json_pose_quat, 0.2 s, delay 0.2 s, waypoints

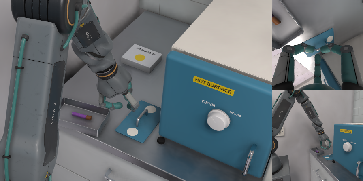R 526 49 66, 32 -21 -92, 60 -71 37, 20, tips 0 -18 133, 15 9 132, -15 9 132. Camera -285 -407 930, 67 35 -66, 50 -87 4
{"arm": {"position": [0.526, 0.049, 0.066], "rotation": [0.159, 0.918, 0.344, 0.114], "gripper": 0.020, "thumb": [0.000, -0.018, 0.133], "index": [0.015, 0.009, 0.132], "middle": [-0.015, 0.009, 0.132]}}

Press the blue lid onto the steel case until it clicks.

{"arm": {"position": [0.541, 0.034, 0.068], "rotation": [0.227, 0.953, 0.178, 0.094], "index": [0.016, 0.009, 0.133], "middle": [-0.016, 0.009, 0.132]}}
